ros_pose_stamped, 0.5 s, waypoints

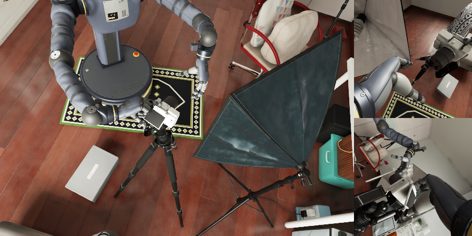R 737 -118 941, 47 64 -61, -27 76 59, 63, tips 15 -7 125, 15 98 126, 7 44 72, -10 40 62, -22 39 55. L 662 97 906, -16 -53 -83, -96 -10 25, 96, tips 15 12 123, 21 -106 124, 4 -106 125, -13 -107 122, -28 -104 102. Camera 1125 -356 1817, -33 32 -89, 48 86 14
right_pose: {position: {x: 0.7372, y: -0.1184, z: 0.9413}, orientation: {x: -0.042, y: 0.896, z: 0.345, w: 0.278}}
right_gripper: {position: 0.0634}
right_thumb: {thumb_x: 0.0155, thumb_y: -0.0073, thumb_z: 0.1245}
right_index: {index_x: 0.0150, index_y: 0.0983, index_z: 0.1260}
right_middle: {middle_x: 0.0067, middle_y: 0.0439, middle_z: 0.0718}
right_ring: {ring_x: -0.0101, ring_y: 0.0402, ring_z: 0.0616}
right_little: {little_x: -0.0218, little_y: 0.0391, little_z: 0.0555}
left_pose: {position: {x: 0.6621, y: 0.0974, z: 0.9063}, orientation: {x: 0.732, y: -0.616, z: 0.114, w: 0.269}}
left_gripper: {position: 0.0960}
left_thumb: {thumb_x: 0.0150, thumb_y: 0.0120, thumb_z: 0.1231}
left_index: {index_x: 0.0211, index_y: -0.1056, index_z: 0.1242}
left_middle: {middle_x: 0.0040, middle_y: -0.1062, middle_z: 0.1253}
left_ring: {ring_x: -0.0126, ring_y: -0.1069, ring_z: 0.1215}
left_little: {little_x: -0.0282, little_y: -0.1044, little_z: 0.1022}

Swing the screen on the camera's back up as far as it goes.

right_pose: {position: {x: 0.7348, y: -0.1187, z: 0.9423}, orientation: {x: -0.028, y: 0.879, z: 0.386, w: 0.278}}
right_gripper: {position: 0.0636}
right_thumb: {thumb_x: 0.0156, thumb_y: -0.0073, thumb_z: 0.1248}
right_index: {index_x: 0.0147, index_y: 0.1003, index_z: 0.1255}
right_middle: {middle_x: 0.0067, middle_y: 0.0432, middle_z: 0.0732}
right_ring: {ring_x: -0.0101, ring_y: 0.0402, ring_z: 0.0657}
right_little: {little_x: -0.0213, little_y: 0.0384, little_z: 0.0586}
left_pose: {position: {x: 0.6621, y: 0.0976, z: 0.9063}, orientation: {x: 0.732, y: -0.616, z: 0.114, w: 0.269}}
